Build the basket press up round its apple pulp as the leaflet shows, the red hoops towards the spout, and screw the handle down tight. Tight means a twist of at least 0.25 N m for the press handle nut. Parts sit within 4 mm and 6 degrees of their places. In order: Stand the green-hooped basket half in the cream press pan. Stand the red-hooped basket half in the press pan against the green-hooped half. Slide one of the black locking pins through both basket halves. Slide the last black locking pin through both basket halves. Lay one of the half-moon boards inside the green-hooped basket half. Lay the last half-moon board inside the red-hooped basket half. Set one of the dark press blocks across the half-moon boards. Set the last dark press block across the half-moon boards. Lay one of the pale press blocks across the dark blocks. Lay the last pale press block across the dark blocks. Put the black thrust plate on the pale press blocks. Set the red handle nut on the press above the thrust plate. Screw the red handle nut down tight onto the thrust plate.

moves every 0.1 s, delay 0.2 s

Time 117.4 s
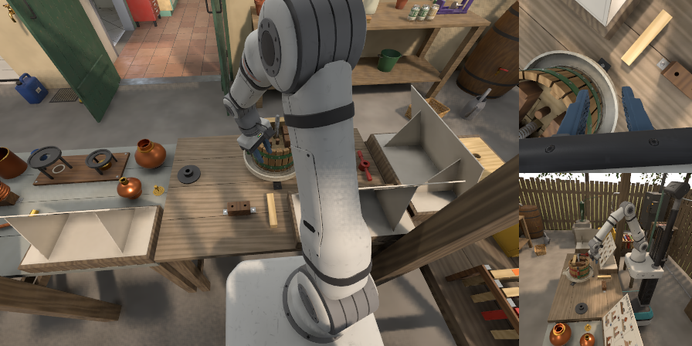C553 R507650375527596492428515432037e515526320 E495553

R509558480493535507500
R504559487494531504500
R501550493495525503500
R500536497497517502500
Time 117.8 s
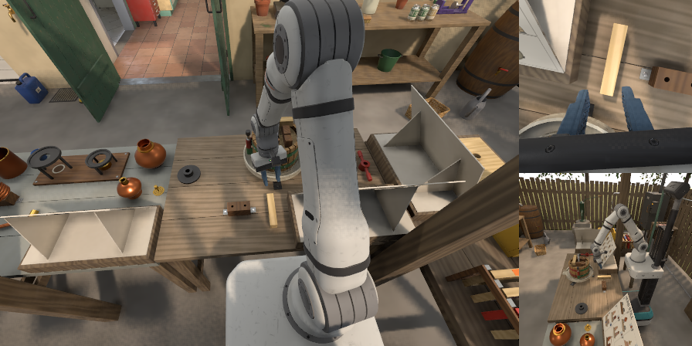C553 R511669365511596474405502470037e518532330 E495553

R500521499498510501500
hold
R500501500500501500500
R500499500
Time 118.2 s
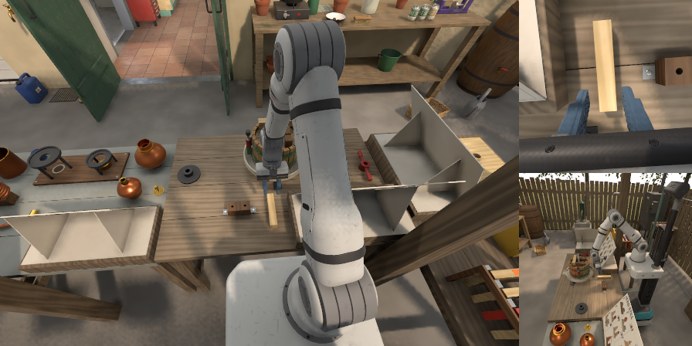C553 R511683363503595468400500492037e519543342 E495553

hold
R500505498500500500509
R500514495
R500523492
